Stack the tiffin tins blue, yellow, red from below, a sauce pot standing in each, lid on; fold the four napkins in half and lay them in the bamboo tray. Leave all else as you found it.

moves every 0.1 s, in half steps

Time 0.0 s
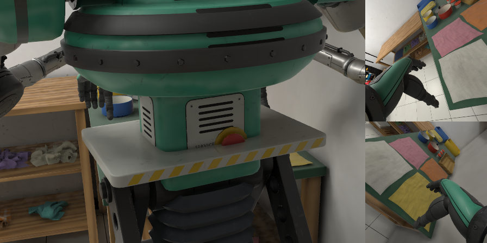C519 R550599547500600501461500592096t515488623i521606624m504606625r487607622l472604602e602561452 L454593536499600500539500408096t515512623i521394624m504394625r487393622l472396602e427553437

hold
B500502500
B501508500
B503517500
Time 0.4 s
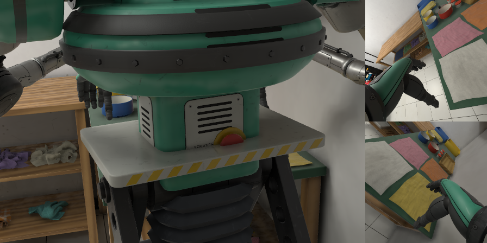C519 R549599546500600501461500592096t515488623i521606624m504606625r487607622l472604602e601561452 L453593536499600500539500408096t515512623i521394624m504394625r487393622l472396602e425553436

B505527500
B506536500
B507543500
L494500498 B508550500
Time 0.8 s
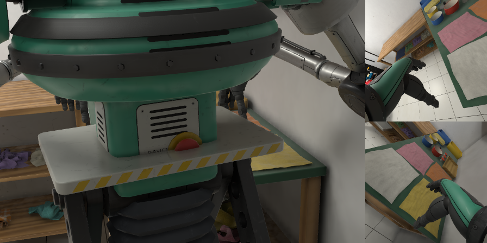C519 R533599543500600501461500592096t515488623i521606624m504606625r487607622l472604602e588561448 L437593532499600500539500408096t515512623i521394624m504394625r487393622l472396602e412553433

B509555500
B510561500
B511565500
B512569500
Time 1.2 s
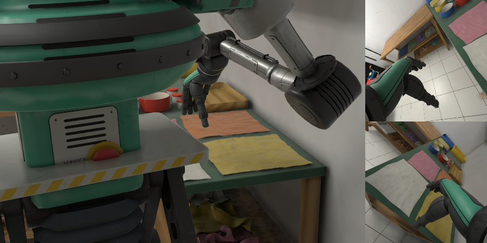C519 R508599537500600501461500592096t515488623i521606624m504606625r487607622l472604602e563561442 L412593526499600500539500408096t515512623i521394624m504394625r487393622l472396602e388553427

B512571500
B512572500
B512571500
B512570500
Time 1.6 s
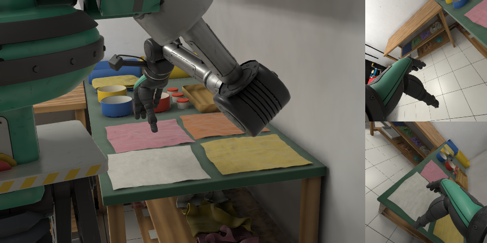C519 R478599529501600501461500592096t515488623i521606624m504606625r487607622l472604602e534561436 L382593519499600500539500408096t515512623i521394624m504394625r487393622l472396602e358553420

B511568500
B511564500
B510560500
B509554500
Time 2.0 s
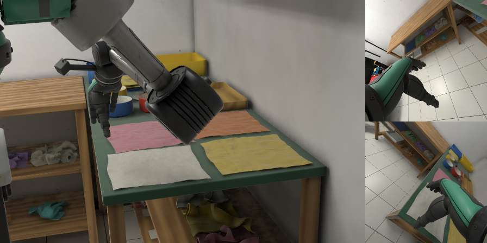C519 R452599523501600501461500592096t515488623i521606624m504606625r487607622l472604602e508561429 L356593512499600500539500408096t515512623i521394624m504394625r487393622l472396602e332553414

B508548500
B507540500
B505532500
B504524500
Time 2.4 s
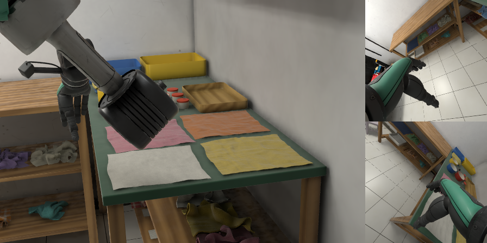C519 R436599519501600501461500592096t515488623i521606624m504606625r487607622l472604602e490561425 L340593509500600500539500408096t515512623i521394624m504394625r487393622l472396602e315553410

B502515500
B501507500
B502502499
B504502497
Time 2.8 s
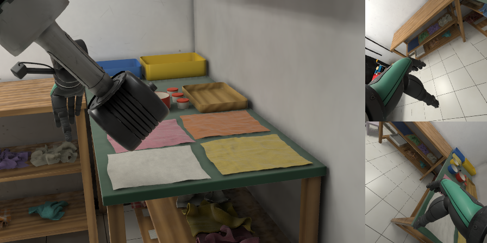C519 R434599519500600501461499592096t515488623i521606624m504606625r487607622l472604602e486561424 L338593508499600500539500408096t515512623i521394624m504394625r487393622l472396602e311553409

R502500501 B507505494
B510508491
B514510489
B516511487
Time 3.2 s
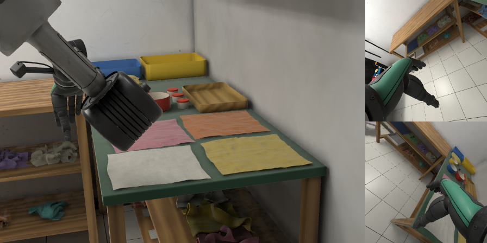C519 R433598520500600501464499593096t515488623i521606624m504606625r487607622l472604602e483561424 L337593512499600500536500407096t515512623i521394624m504394625r487393622l472396602e307553413

B519513484
B521515481
B524517479
B527519478
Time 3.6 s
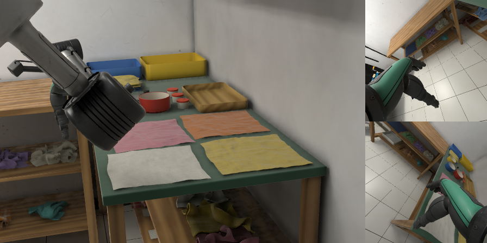C519 R431599524500600501469499595096t515488623i521606624m504606625r487607622l472604602e477561425 L335593521499600500531500405096t515512623i521394624m504394625r487393622l472396602e300553423

B530521476
B532523473
B534524471
B537525469
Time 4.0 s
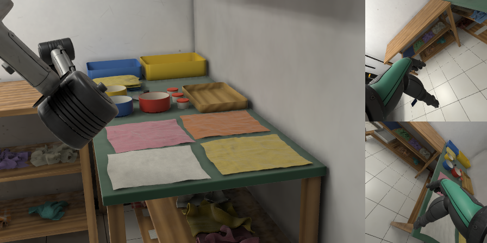C519 R428599530501600501476500597096t515488623i521606624m504606625r487607622l472604602e466561427 L332593535499600500523500403096t515512623i521394624m504394625r487393622l472396602e290553439

B539526468
B540527466
B542529465
B544530464
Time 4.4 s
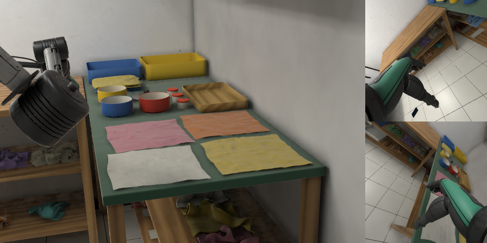C519 R426599537500600501486499599096t515488623i521606624m504606625r487607622l472604602e454561431 L331593551499600500514500401096t515512623i521394624m504394625r487393622l472396602e279553460

B545531463
B546531462
B547532461
B548532460
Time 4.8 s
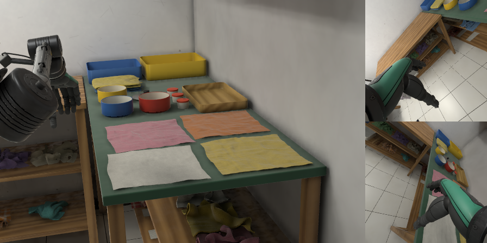C519 R423599546501600501497500600096t515488623i521606624m504606625r487607622l472604602e440561437 L330593570499600500503500400096t515512623i521394624m504394625r487393622l472396602e270553485

B548533459
B549533459
B549533460
B549533460
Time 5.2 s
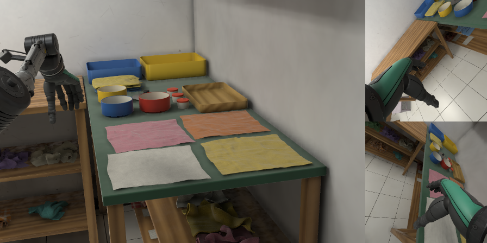C519 R422598555501600500509500600096t515488623i521606624m504606625r487607622l472604602e426561445 L333593590499600500491500400096t515512623i521394624m504394625r487393622l472396602e262553512

B549533459
B549533459
B548532460
B547532461
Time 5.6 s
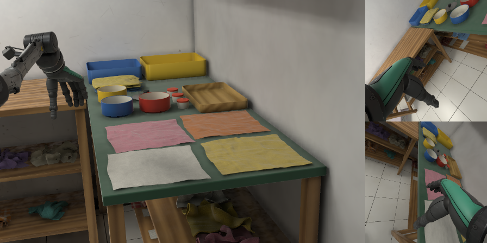C519 R422599564501600500520500598096t515488623i521606624m504606625r487607622l472604602e413561455 L337593610499600500479500402096t515512623i521394624m504394625r487393622l472396602e258553540

B546531462
B545531463
B544530464
B542529465
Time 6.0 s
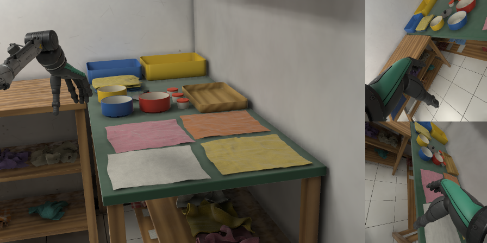C519 R423599572501600500531500595096t515488623i521606624m504606625r487607622l472604602e402561465 L344593627499600500469500405096t515512623i521394624m504394625r487393622l472396602e258553567

B540528466
B538526468
B537525469
B535524471
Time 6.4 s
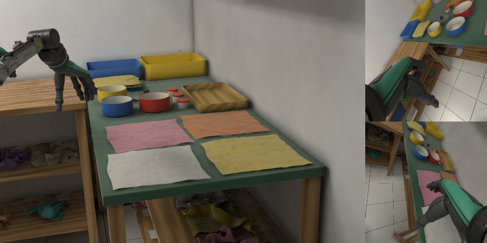C519 R424599579501600500539500592096t515488623i521606624m504606625r487607622l472604602e393561475 L350593641499600500460500408096t515512623i521394624m504394625r487393622l472396602e259553590

B532523473
B529520476
B527519477
B525517479
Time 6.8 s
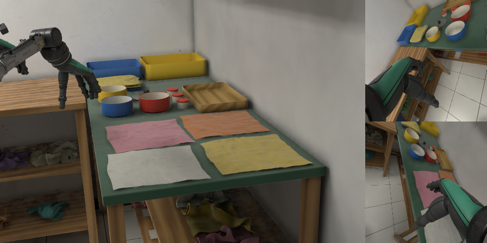C519 R426599585501600500546500589096t515488623i521606624m504606625r487607622l472604602e387561483 L356593651499600500454500411096t515512623i521394624m504394625r487393622l472396602e262553607

B522515482
B519513485
B516512486
B513510488
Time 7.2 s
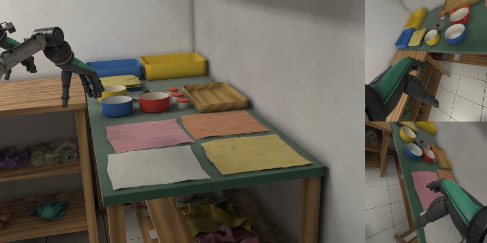C519 R427599588501600500550500587096t515488623i521606624m504606625r487607622l472604602e384561488 L361593658499600500450500413096t515512623i521394624m504394625r487393622l472396602e265553619

B510507491
B507505494
B504503497
hold
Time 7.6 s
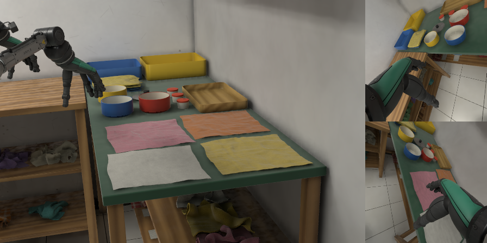C519 R428599589501600500551500586096t515488623i521606624m504606625r487607622l472604602e382561491 L362593660499600500449500414096t515512623i521394624m504394625r487393622l472396602e266553623

hold
hold
hold
R500498500 L500498500
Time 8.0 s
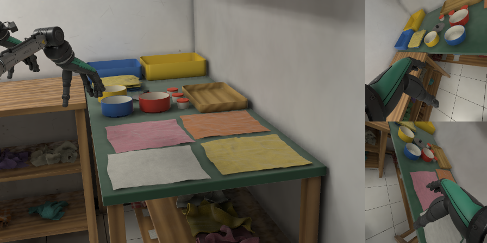C519 R427599589501600500551500586096t515488623i521606624m504606625r487607622l472604602e382561491 L362593660499600501449500414096t515512623i521394624m504394625r487393622l472396602e266553623

Re503508500 Le500508503
R500498500e507516500 Le501516506
Re509524501 Le501524508
Re512526501 L500494500e502526511
